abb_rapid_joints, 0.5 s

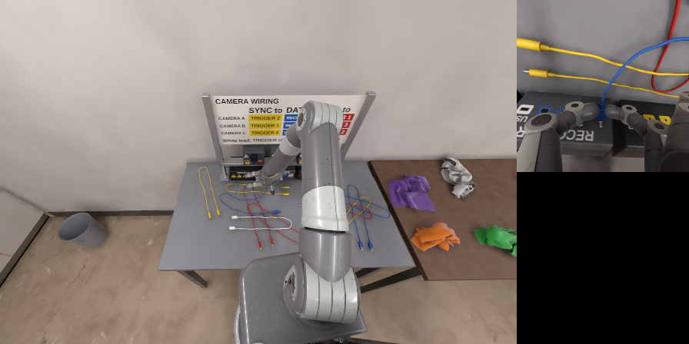R joints 14 62 15 105 -145 19 38, 676 -8 49, 44 -2 -90, 5 100 0, 8, tips 0 -18 159, 30 124 157, 0 13 161, -30 126 156. Torso joints 925. Base. Camera 14 146 988, 61 -9 -79, -14 -99 0
MoveAbsJ [13.6,62.0,15.4,105.0,-145.1,19.1,37.7], vmax, fine, tool0;
g_MoveTo 8.0;
Set_thumb [0.0,-18.1,158.8];
Set_index [30.3,124.3,157.4];
Set_middle [0.0,13.2,160.6];
Set_ring [-30.3,125.9,155.7];
Set_torso [925.1];
Set_base [0.0,0.0,0.0];

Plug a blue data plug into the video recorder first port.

MoveAbsJ [17.2,58.3,19.0,113.3,-149.5,24.2,38.0], vmax, fine, tool0;
g_MoveTo 26.9;
Set_thumb [0.0,-27.2,158.6];
Set_index [30.3,124.3,157.5];
Set_middle [0.0,22.9,160.5];
Set_ring [-30.3,124.9,156.7];
Set_base [0.2,0.0,0.0];
